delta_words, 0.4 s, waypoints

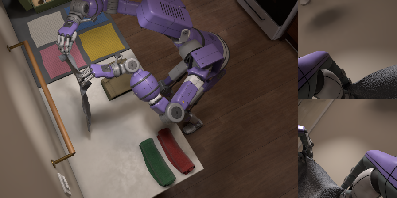R -376 1118 783, -18 69 -70, -25 -72 -65, 0, tips 15 39 125, 20 55 126, 4 52 128, -13 47 122. L -296 1119 637, -83 46 -31, 41 88 22, 0, tips 14 -40 125, 22 -53 126, 4 -50 127, -13 -47 122. Base. Camera 2415, 0 90 44, 100 0 0

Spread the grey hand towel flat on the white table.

R right 2 tipaway 0 close 1t506542475i499474487m502481489r500501500 L right 2 up 1 near 1 tipaway 0t507456474i497525487m501515491r500500500 B455553499
